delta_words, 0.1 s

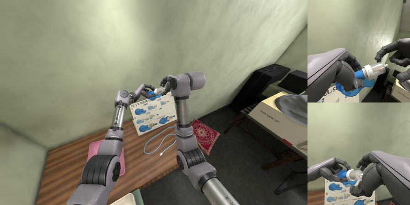R 54 369 491, -49 85 16, 3 -17 98, 58, tips 15 10 124, 24 83 125, 5 84 125, -11 40 66, -27 37 59. L 1 424 532, 90 40 18, 2 36 -93, 22, tips 10 -25 124, 22 -61 124, 5 -62 124, -12 -44 56, -28 -40 51. Base. Head -13 44. Camera 866, 0 70 72, 100 0 0

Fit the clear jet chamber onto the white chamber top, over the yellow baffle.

R right 8 down 21 near 4 tipaway 3 ccw 15 tipright 9 open 1t500500500i500500500m500500500r500500500l500500500 L left 11 down 3 away 3 tipaway 8 cw 2 tipleft 16 close 15t504476493i499512495m500509496r500500500l500501501 B500500500 E500500
